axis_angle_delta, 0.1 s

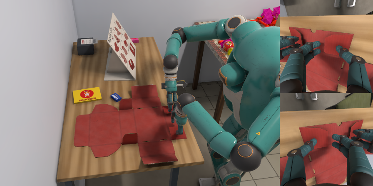R 392 -65 39, 1 38 -93, 1 93 38, 40, tips 0 -34 148, 12 23 146, -12 23 146. L 394 59 38, -1 -37 -93, 1 93 -37, 41, tips 0 35 148, 12 -23 147, -12 -23 147. Base. Camera 674 889 915, -10 -78 -62, -99 13 0

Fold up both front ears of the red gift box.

right position: 0.0 0.0 -0.6; rotation: 1.00 0.00 -0.01 3.4; gripper: 3.7; thumb: 0.0 0.4 -0.1; index: 0.0 0.0 0.0; middle: 0.0 0.0 0.0
left position: -0.1 0.0 -0.8; rotation: -1.00 0.07 -0.01 3.3; gripper: 3.9; thumb: 0.0 -0.2 0.0; index: 0.0 -0.1 0.0; middle: 0.0 -0.1 0.0
base: 0.0 0.0 0.0
